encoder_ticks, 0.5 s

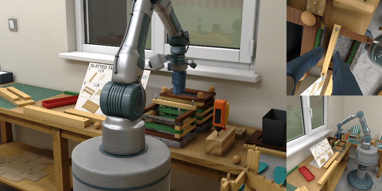R joints 15 20 108 0 51 -84, 510 -125 211, -1 0 -100, -94 34 1, 33. Torso joints 133. Base. Camera -1130 -325 647, 94 21 -27, 22 -98 0
2213,2281,3282,2046,2632,1089,33,133,0,0,2048

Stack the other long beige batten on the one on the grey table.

2187,2307,3297,2054,2589,1109,33,133,0,0,2048
